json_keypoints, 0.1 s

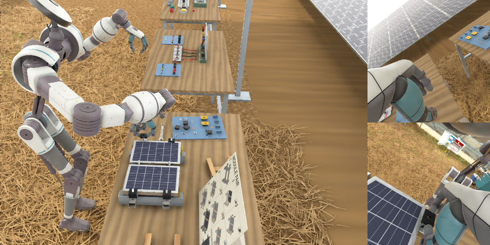R 574 -259 124, 1 0 -100, -100 2 -1, 17, tips 24 32 133, 26 83 136, 9 56 79. L 444 524 290, 0 1 -100, -100 0 0, 40, tips 21 -28 153, 33 -89 155, 9 -88 155. Base. Camera 807 -1739 1232, -1 83 -56, 100 3 2
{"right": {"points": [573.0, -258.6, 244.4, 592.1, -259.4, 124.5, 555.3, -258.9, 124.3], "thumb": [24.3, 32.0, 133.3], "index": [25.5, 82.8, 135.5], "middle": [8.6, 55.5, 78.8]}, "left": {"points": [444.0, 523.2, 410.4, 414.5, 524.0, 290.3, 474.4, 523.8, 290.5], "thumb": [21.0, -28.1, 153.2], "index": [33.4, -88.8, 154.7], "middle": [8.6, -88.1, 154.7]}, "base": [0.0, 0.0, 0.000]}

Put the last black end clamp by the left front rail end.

{"right": {"points": [572.6, -258.8, 238.0, 584.3, -259.5, 118.1, 562.5, -259.3, 117.9], "thumb": [25.2, 38.5, 131.4], "index": [27.1, 74.2, 132.6], "middle": [8.6, 55.6, 78.8]}, "left": {"points": [444.1, 523.0, 410.3, 414.8, 523.7, 290.1, 474.5, 523.6, 290.4], "thumb": [21.1, -28.2, 153.2], "index": [33.4, -89.0, 154.8]}, "base": [0.0, -0.2, 0.000]}
